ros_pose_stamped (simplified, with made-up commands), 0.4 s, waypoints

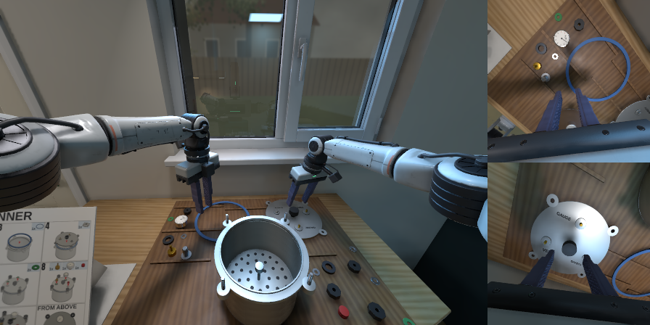R 679 -266 105, 21 9 -97, -26 97 3, 64. L 599 86 168, 0 0 -100, 81 -58 0, 30. Base. Camera 162 -7 513, 91 -7 -41, -8 -100 0
right_pose: {position: {x: 0.6789, y: -0.2664, z: 0.1051}, orientation: {x: -0.129, y: 0.985, z: 0.029, w: 0.111}}
right_gripper: {position: 0.0640}
left_pose: {position: {x: 0.5989, y: 0.0863, z: 0.1680}, orientation: {x: 0.889, y: 0.457, z: -0.002, w: 0.001}}
left_gripper: {position: 0.0304}
base: {forward: 0.0000, left: 0.0000, turn_left: 0.000}

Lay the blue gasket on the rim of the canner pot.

right_pose: {position: {x: 0.6787, y: -0.2665, z: 0.1052}, orientation: {x: -0.129, y: 0.985, z: 0.029, w: 0.111}}
left_pose: {position: {x: 0.6021, y: 0.0921, z: 0.0290}, orientation: {x: 0.866, y: 0.501, z: 0.000, w: -0.003}}
base: {forward: -0.0002, left: 0.0000, turn_left: 0.000}
